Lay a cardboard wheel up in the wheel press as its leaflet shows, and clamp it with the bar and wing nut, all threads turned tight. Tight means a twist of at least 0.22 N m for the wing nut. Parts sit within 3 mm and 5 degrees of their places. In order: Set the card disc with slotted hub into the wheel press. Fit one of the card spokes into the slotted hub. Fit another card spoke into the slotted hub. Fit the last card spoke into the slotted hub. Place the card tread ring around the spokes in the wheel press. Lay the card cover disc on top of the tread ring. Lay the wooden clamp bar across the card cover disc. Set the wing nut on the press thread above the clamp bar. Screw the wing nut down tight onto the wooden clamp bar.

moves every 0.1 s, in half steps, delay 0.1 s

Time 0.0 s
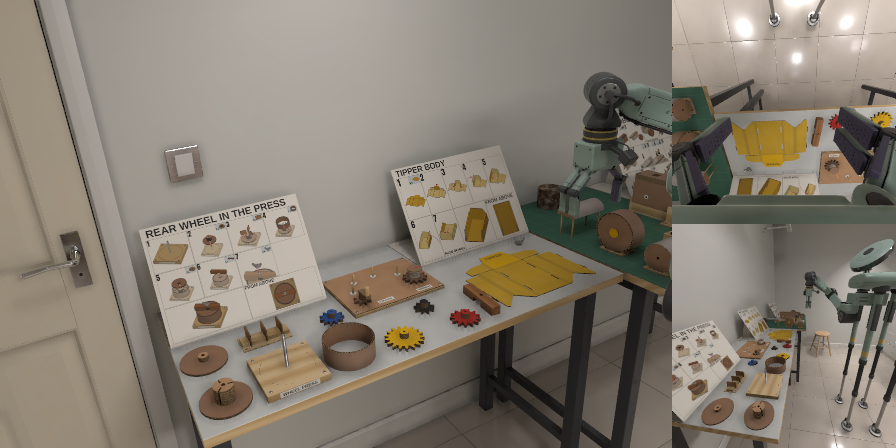C522 R632615517500600500408500461120e710590492

hold
B500501500
B501505500
B502511500
B503516500
B503521500
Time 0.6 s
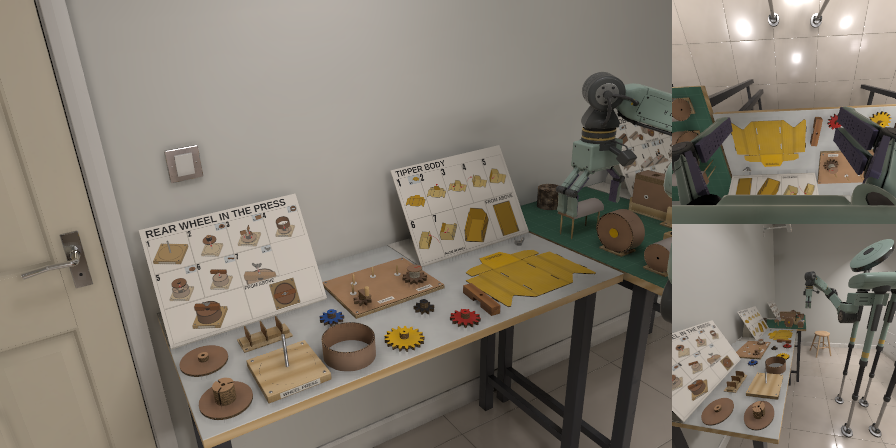C522 R630615517500600500408500461120e708590491

B504526500
B505530500
B506535500
B506537500
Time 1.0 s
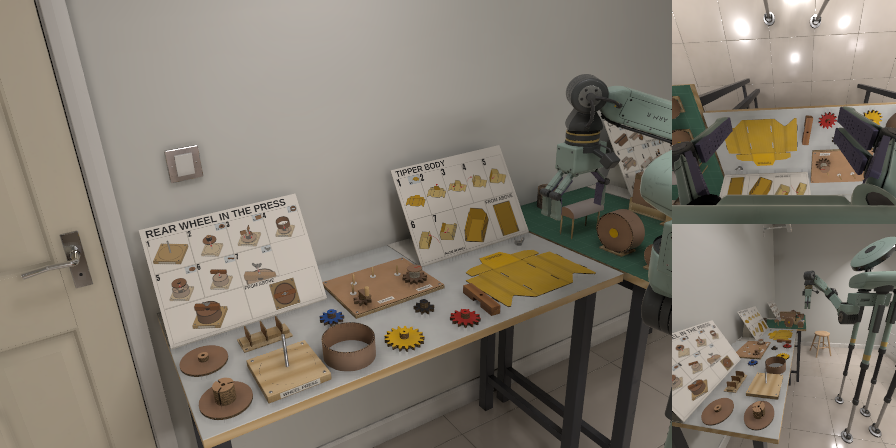C522 R620615514500600500408500461120e698590489

B507541500
B507542500
B507543500
B507544500
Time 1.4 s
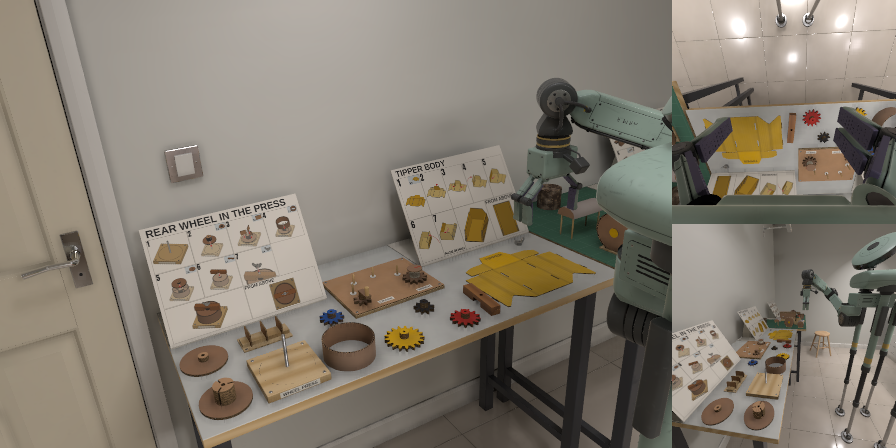C522 R603615510500600500408500461120e682590485

B507544500
B507544500
B507542500
B507540500
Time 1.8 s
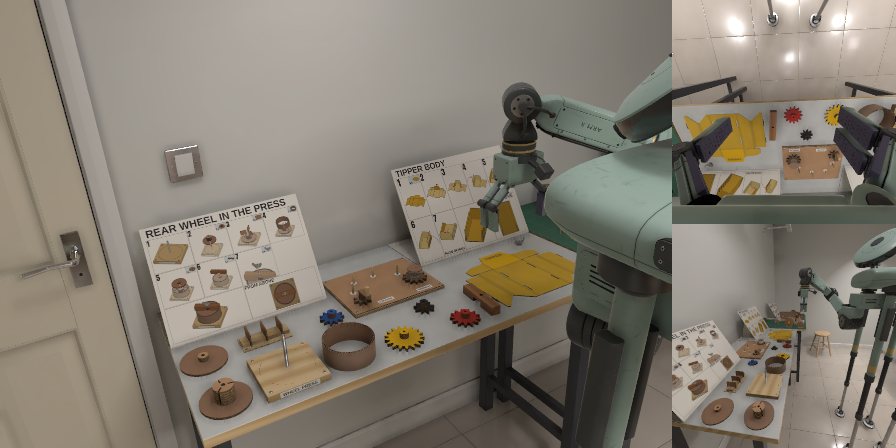C522 R585615506500600500408500461120e664590480

B507538500
B506536500
B505532500
B504527500
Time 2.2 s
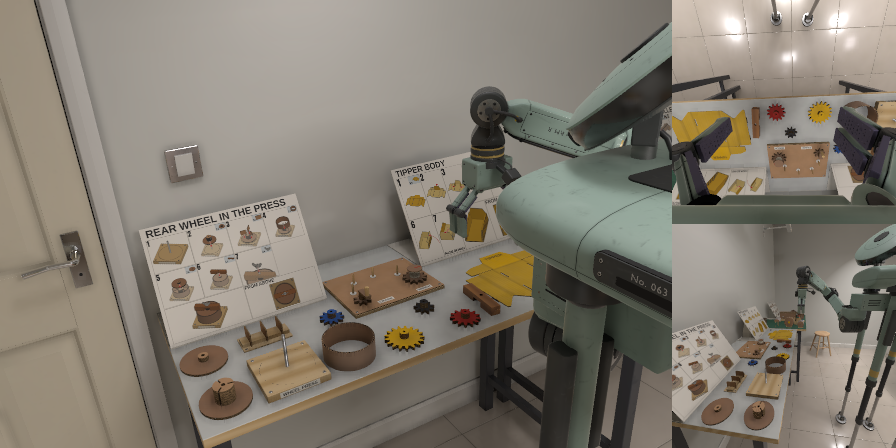C522 R567615502500600500408500461120e645590476

B504523500
B503518500
B502512500
B501507500
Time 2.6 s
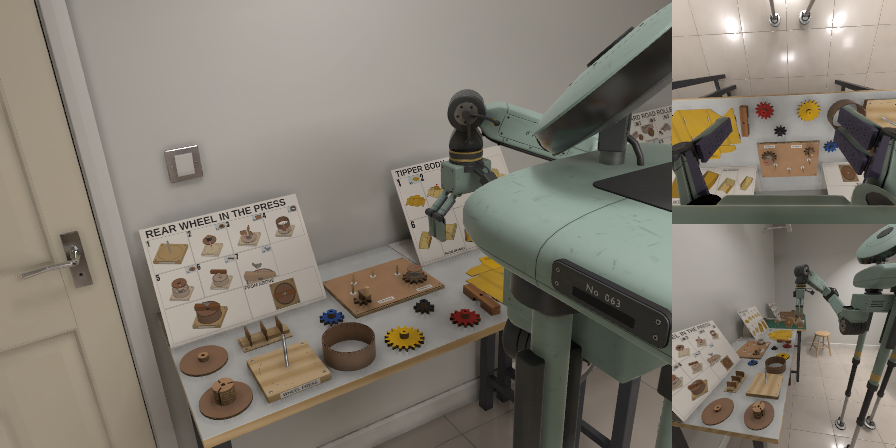C522 R558615499500600500408500461120e637590474

hold
hold
hold
R492502498501504502500
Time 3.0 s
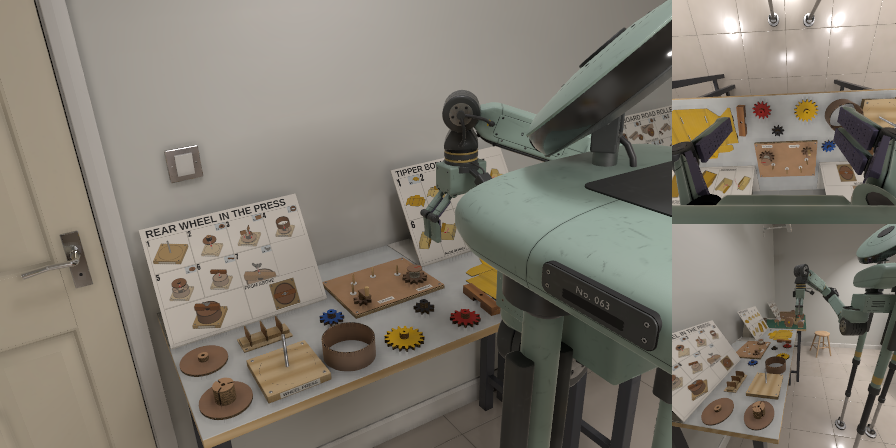C522 R557615499500600500408500461120e636590474

R478506495502512503460
R449516487503528508460
R423524482502542511460e475482516
R403530478502552515461e462490533
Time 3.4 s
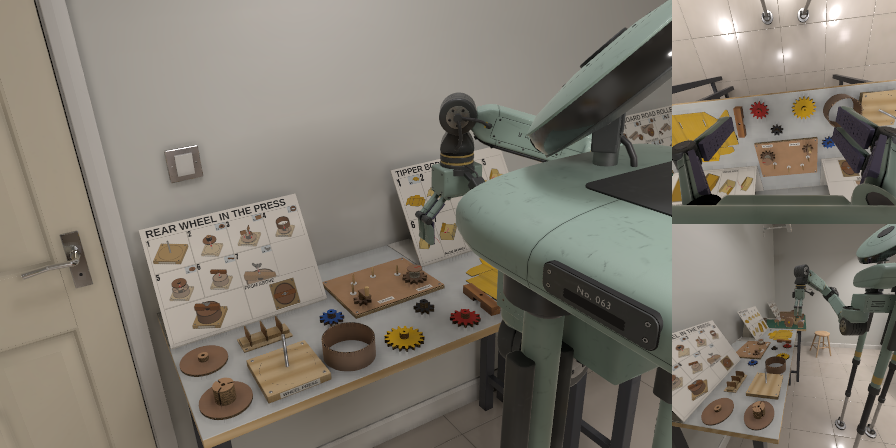C522 R550617497497600502404497474111e633587475

R396532478502556515500e453506553
R395532476502558518500e443522567
R391532477500558519500e436528571
R391532477497558521500e431522563
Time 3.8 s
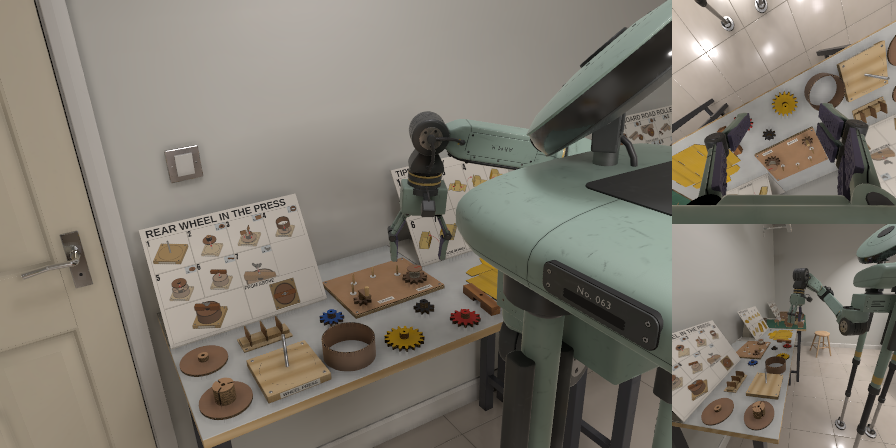C522 R529624493488599506402487514076e621589487

R392532476497558521500e423526562
R394532475495558522500e419524556
R391534474493556523500e414526552
R391536477492556521500e409528548
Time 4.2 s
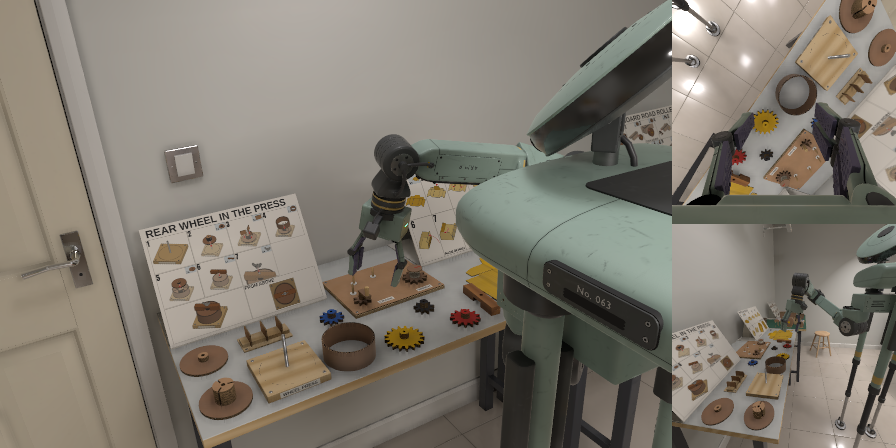C522 R507630488477597511419475552076e604593499

R395536476491554523500e411526539
R395540476489554524500e419508525
R398542477489552524500e417514522
R398546477489552524500e411528523
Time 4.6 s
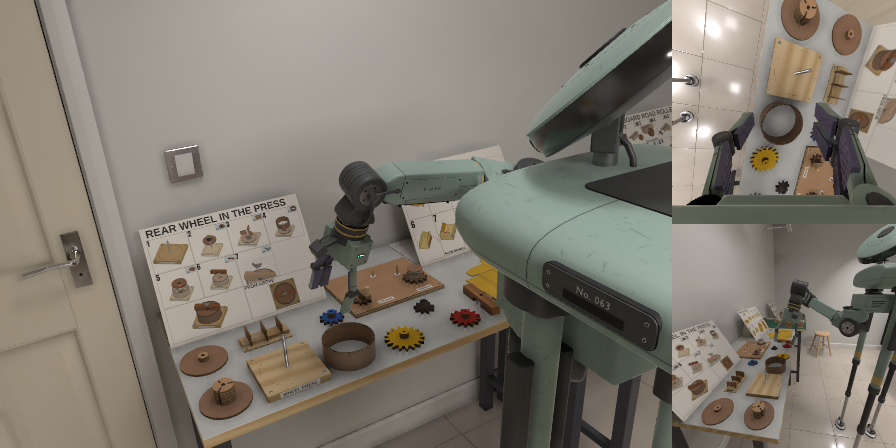C522 R487637483469594514445470578076e590596504

R396548478487552525500e407528518
R396548478485550526500
R398546477484550527500
R398546477483550525500
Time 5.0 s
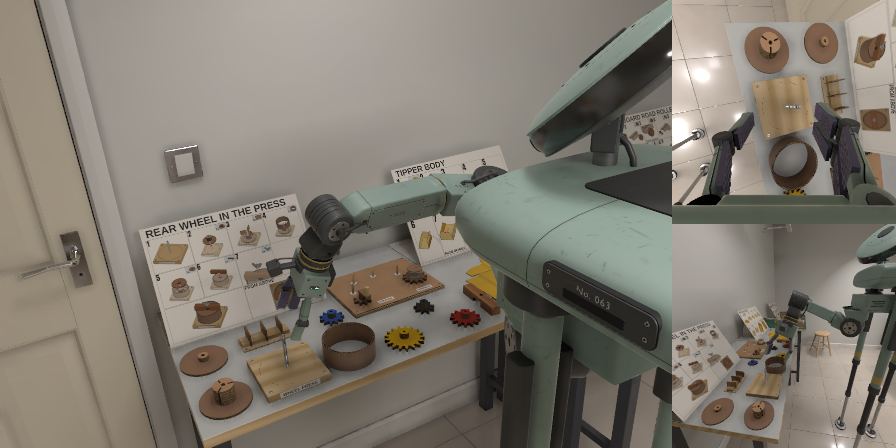C522 R464648478459589519486473595076e567600507

R399546479481548526500
R399546479482546528500
R401548477480546529500
R414548481482540523500
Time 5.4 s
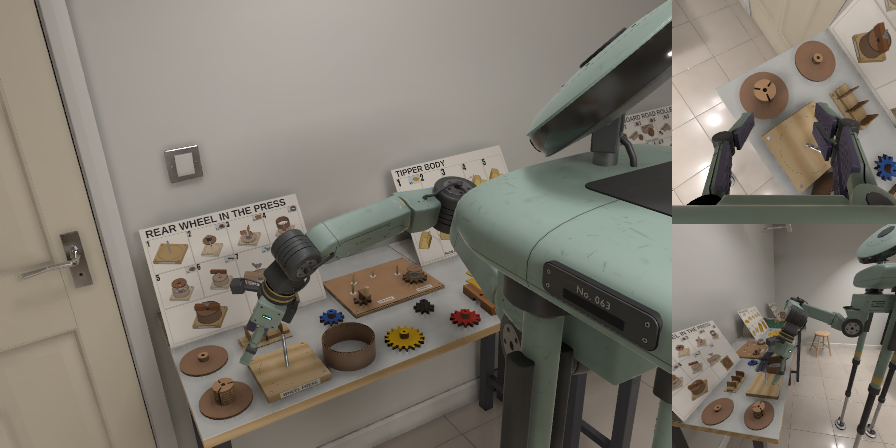C522 R445657474452585522519485597076e553604506

R432544486486530518500
R460532492491518513500
R482520497497508507500
hold
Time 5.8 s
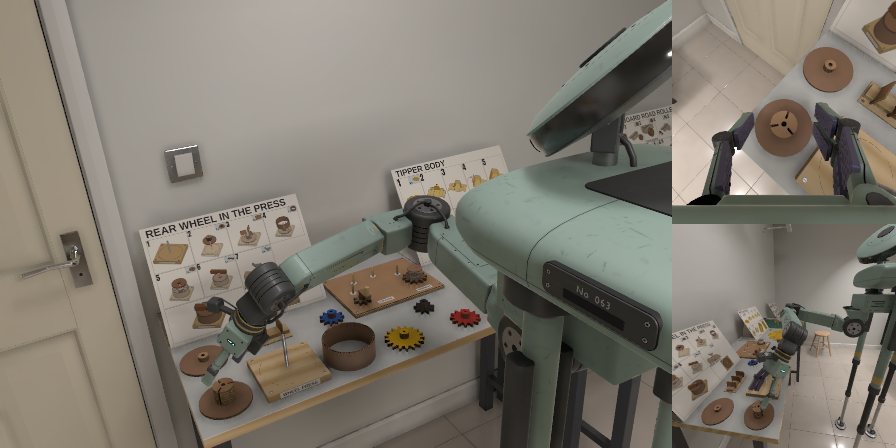C522 R431666470446581525542500591076e540612504

hold
R501502502
hold
hold
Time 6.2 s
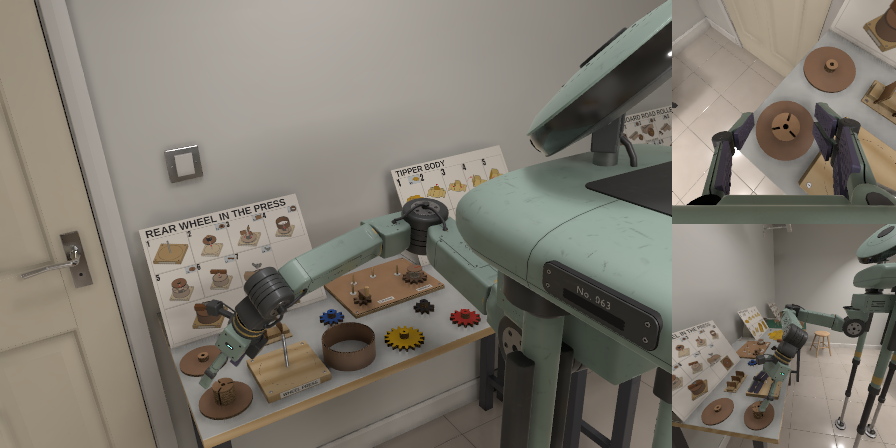C522 R430666471446580526542500591076e540613504

hold
R500502500500498500489
R501504502498492501500
R504512502498484501500
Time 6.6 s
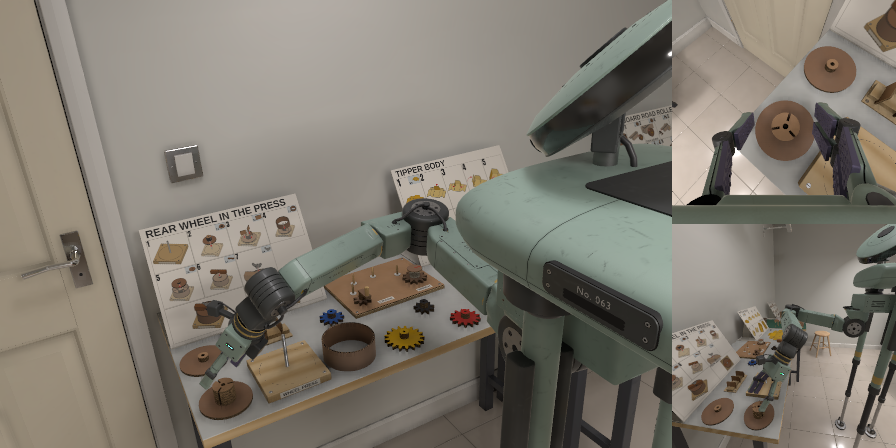C522 R431667471446580525541500591073e540613504

R505518504500478500500
R504526502500480500500
R501530502500486500500
R500526500
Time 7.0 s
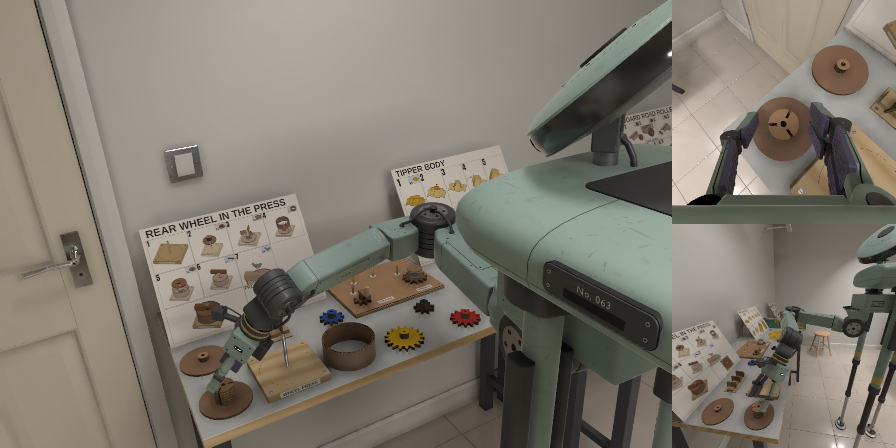C522 R431671471443580517529500596065e544616506

R500518500500498500500
hold
R500504500
hold
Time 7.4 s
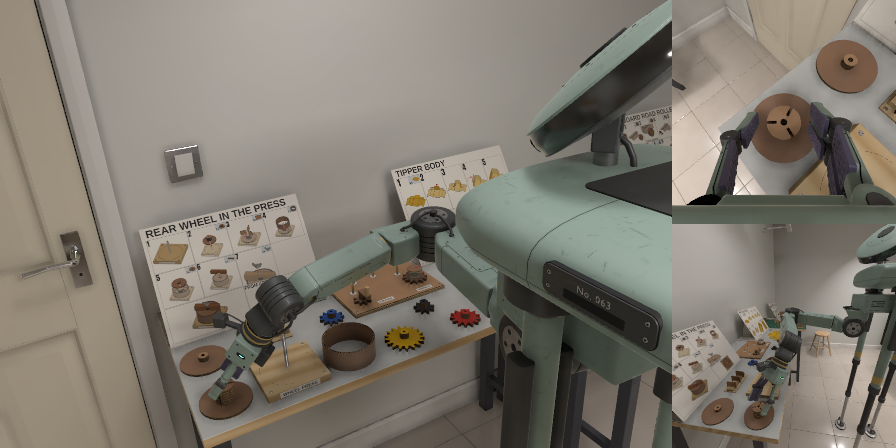C522 R431674471442580516527500596065e545619507

hold
R500502500
R500508500
R500516500
R500522500500500500475
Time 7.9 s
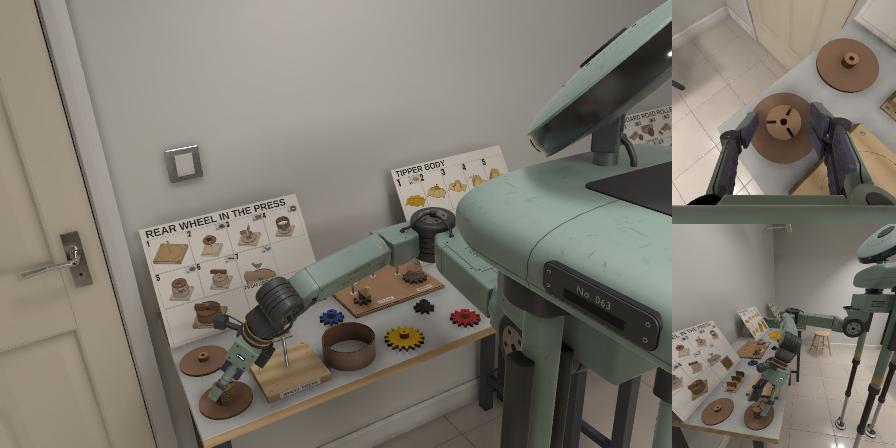C522 R431676471442580516527500596065e545619507

R500520500
R500512500
R500506500
hold
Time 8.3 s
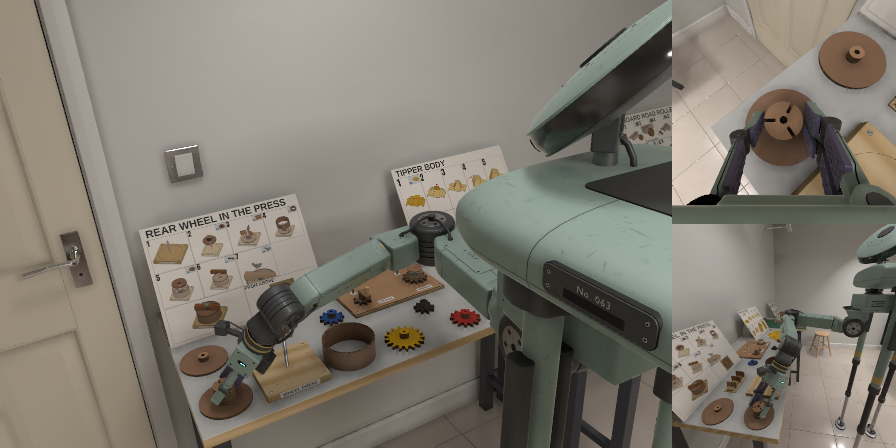C522 R431679471442580516527500596046e544621507

hold
R502492499
R502480499
R504452502500504500500
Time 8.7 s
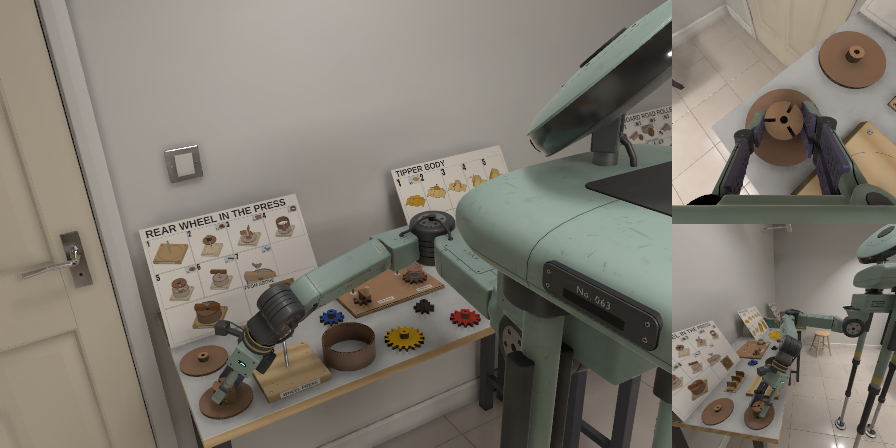C522 R431678471442580516527500596043e544621507

R511428507500510500500
R525412513500520500500
R537410517500528500500
R545420523500536500500
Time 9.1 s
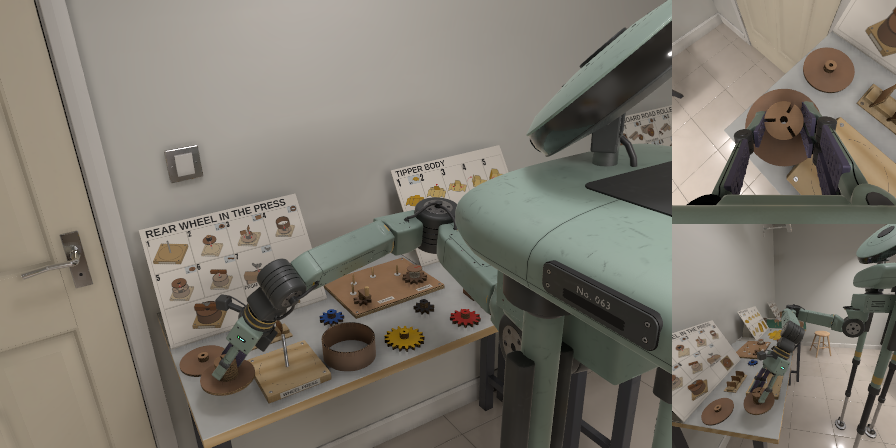C522 R435663473444580521536501593043e546614507

R547436525500538500500
R536458520500530500500
R521478511502518499500
R509492506502508499500
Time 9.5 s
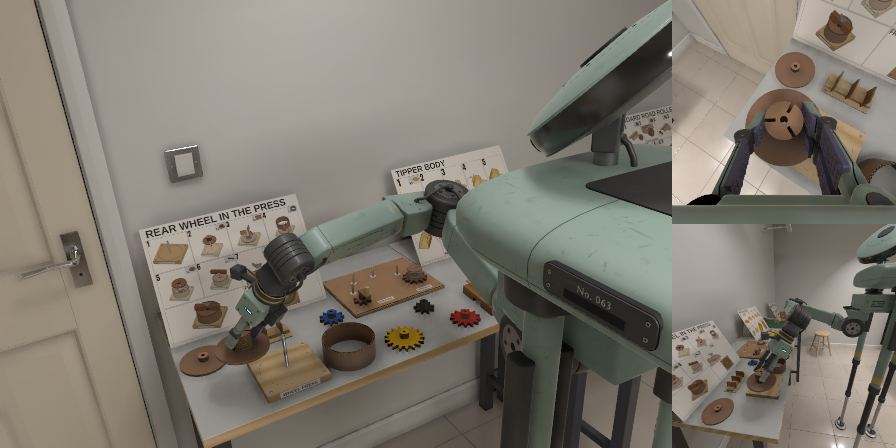C522 R443651477450580533556501583043e550604506

R503498501500504500500
hold
hold
hold
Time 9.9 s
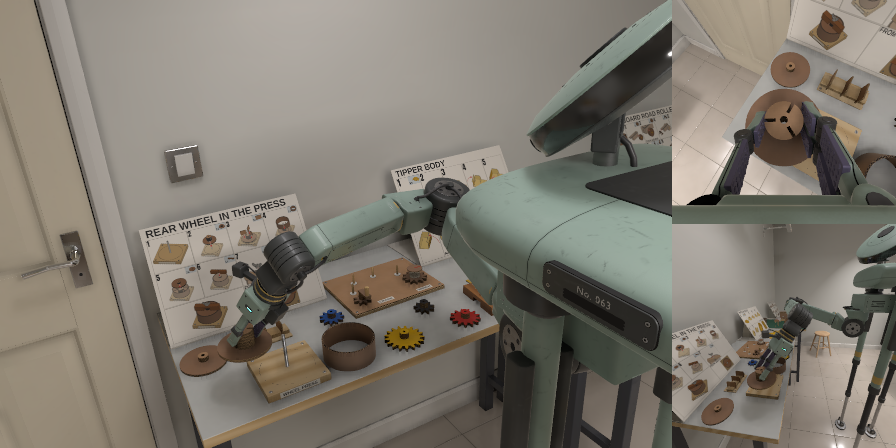C522 R444651477451580535559500581043e550603505

R509500506
R518500514
R541500528
R558502539
R568504544500498500500
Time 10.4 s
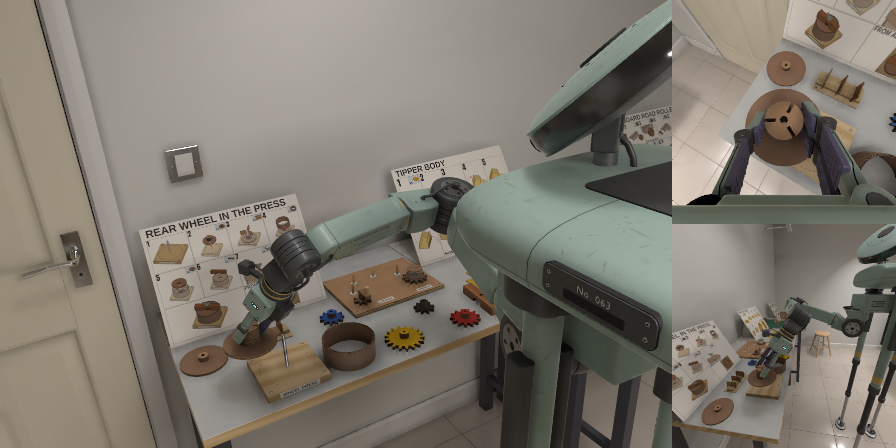C522 R448651480451580535559500581043e555603507

R564504542
R549508533
R529516520
R511520507
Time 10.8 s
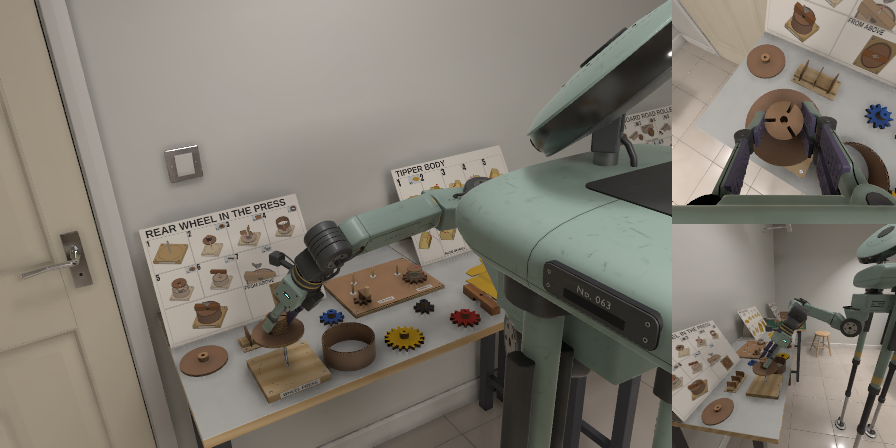C522 R461651489450580534558501582043e572606509

R504520502
R500514500
R500510500
hold
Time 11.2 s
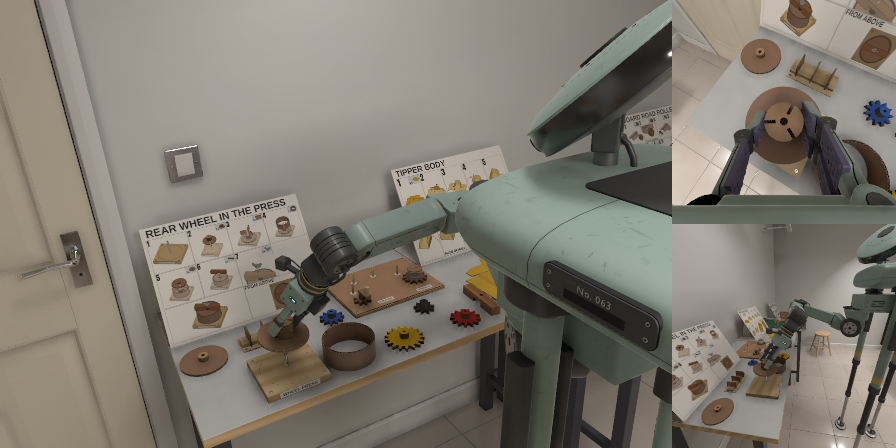C522 R463655490450580535558500582043e574608510

hold
hold
R500508500
R500520500
R499538498
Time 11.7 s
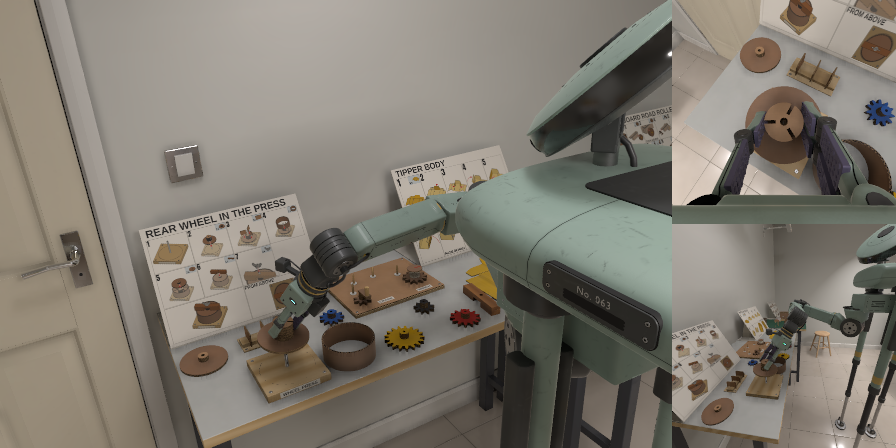C522 R463656490451580535558500582043e573608510

R500550500
R502560499
R502560499
R502550499
